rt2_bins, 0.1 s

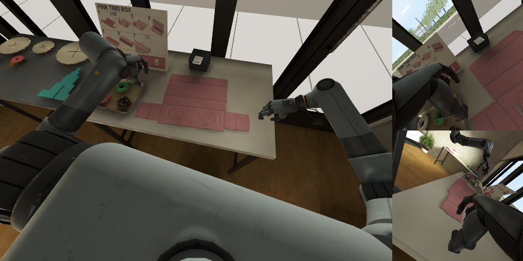R 537 -196 53, -3 20 -98, -18 96 20, 25, tips 17 18 108, 26 74 109, 6 44 75, -13 40 67. L 484 410 177, 2 0 -100, -99 -16 -2, 36, tips 17 -10 121, 27 -81 119, 6 -44 75, -13 -40 67. Base. Head 19 64. Camera 108 20 613, 41 14 -90, 32 -95 0

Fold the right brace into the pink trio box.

0 128 128 128 128 128 128 199 128 130 128 128 126 127 128 129 127 128 128 127 134 126 112 128 127 132 152 128 132 128 128 125 128 128 128 129 128 128 128 128 128 128 128 128
